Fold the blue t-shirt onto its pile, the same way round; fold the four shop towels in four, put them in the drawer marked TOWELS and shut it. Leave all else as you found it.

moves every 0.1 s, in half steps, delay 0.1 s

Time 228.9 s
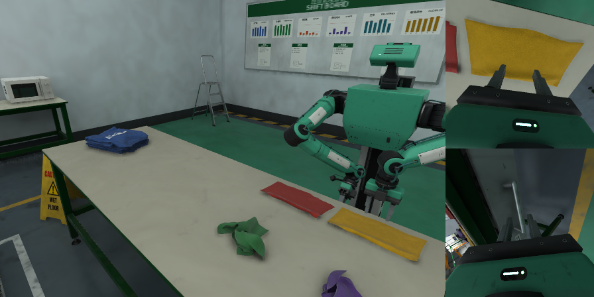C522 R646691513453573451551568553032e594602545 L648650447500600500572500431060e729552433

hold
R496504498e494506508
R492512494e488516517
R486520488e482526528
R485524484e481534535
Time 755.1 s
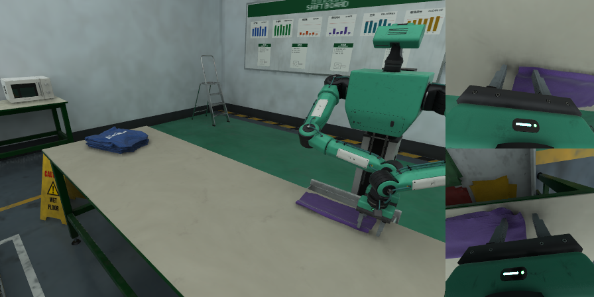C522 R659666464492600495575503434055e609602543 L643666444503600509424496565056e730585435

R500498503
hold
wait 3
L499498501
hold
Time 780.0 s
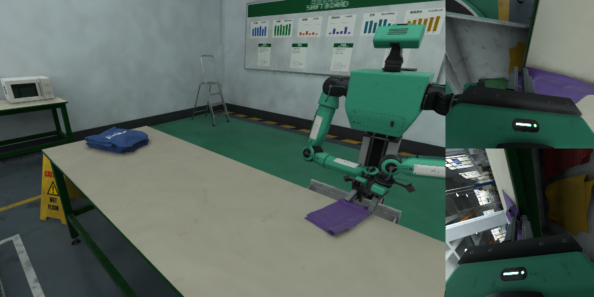C522 R643667495424531444525595519006e640654608 L663667478485599498428488432010e752597437

R503502503497500500497
hold
R501506504501500499500
R501508504
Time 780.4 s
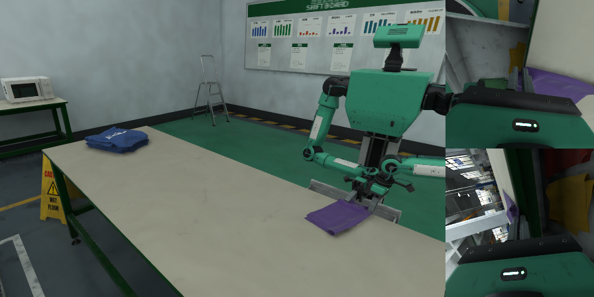C522 R643666495423530443524595517003e640654608 L663667478485599498428488432010e752597437

hold
hold
hold
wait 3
Re480496488
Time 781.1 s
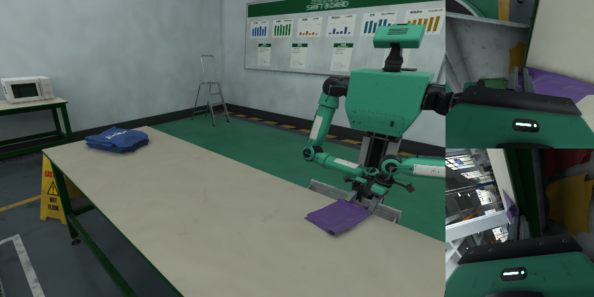C522 R643667495423530443524596517003e640654608 L663667478485599498428488432010e752597437

Re450484468
Re429474451
Re425468444
Re429466440
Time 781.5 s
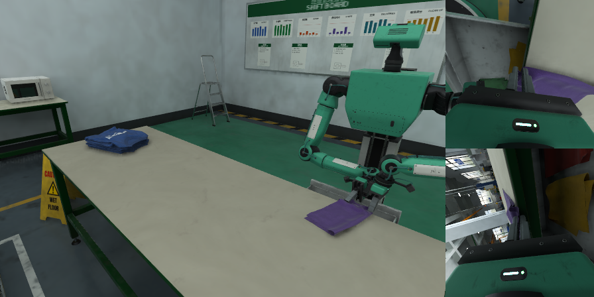C522 R644667495423529443524596517003e628649599 L663667478485599498428488432010e752597437

Re435460437
Re441456435
R497506503e447454435
Re454452434
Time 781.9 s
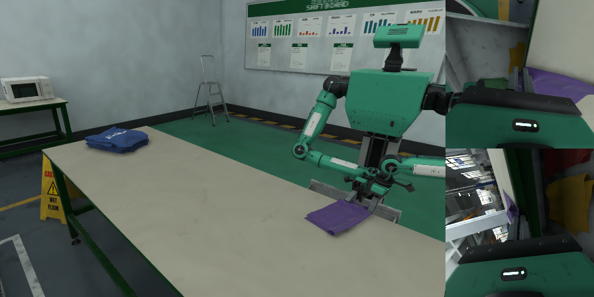C522 R644667495423529443524596517003e615640586 L663667478485599498428488432010e752598437

R497506503503502497500e461448432
Re466446433
Re472444433
Re478442433
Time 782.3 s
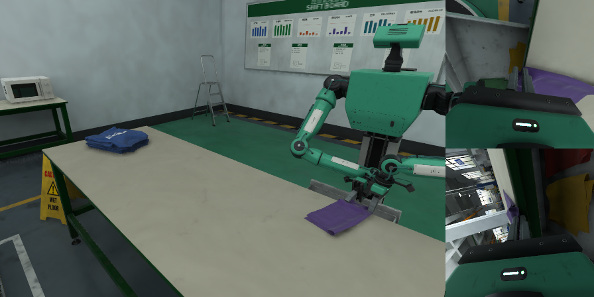C522 R644667495423529443524596517003e608629571 L663667478485599498428488432010e752597437

Re483442433
Re488442435
R497506503e495440436
R496502504e496446449 L500496503501498499500
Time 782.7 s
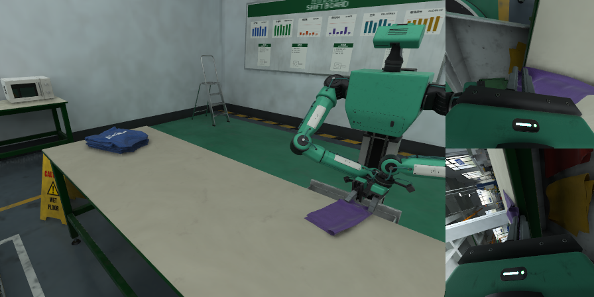C522 R644667496423529443524596517003e606616557 L663667478485599498428488432010e752598437

R500496506506500494500e491466476 L501492504502498493500
R503488509509498489500 L503486506503496486500
R505478511510496485500 L505478509505492482500
R507472513512492483500 L507474510503492483500
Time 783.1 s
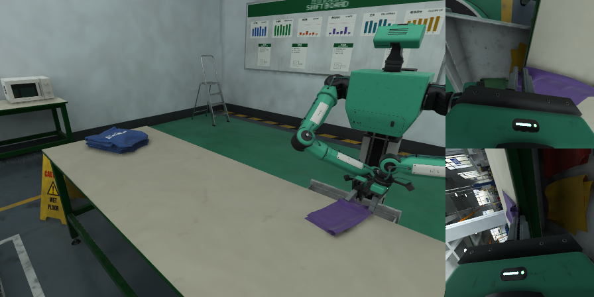C522 R644665496426536444528593522003e603611555 L664665478492600500429494430010e748597437

R510472513512490483500 L507474507502498493500
R510474510513488482500 L507476507500502500500
R508476512513488482500 L507476507498504504500
R507474510513488482500 L504474507498504507500
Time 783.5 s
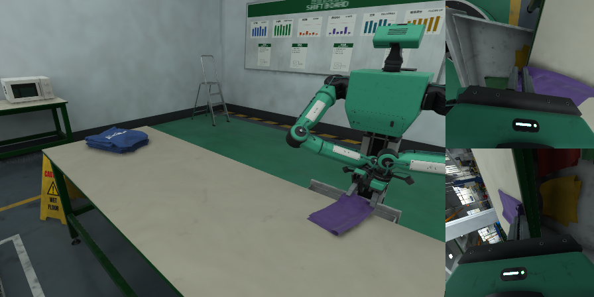C522 R646659498436550442538586533003e596606558 L665660479496600501430498429010e748595436

R505474509515488481500e464468515 L504472507498502507500
R504474507516490479500 L505470509500500506500
R503470506516492479500 L505470509498500504500
R503468506517494481500 L507470507498500504500
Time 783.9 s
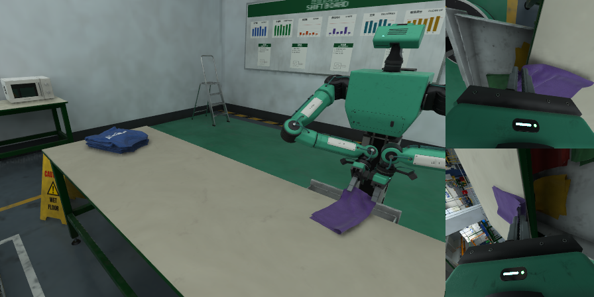C522 R647654500449565444546576545003e589600561 L666654481491600500429494430010e750593435

R503468506517496481500 L507468507498498504500
R503466506516496479500 L507466507500496506500
R504464504516496479500 L504464507500498506500
R503464506517496481500 L504462507498498504500e502480493
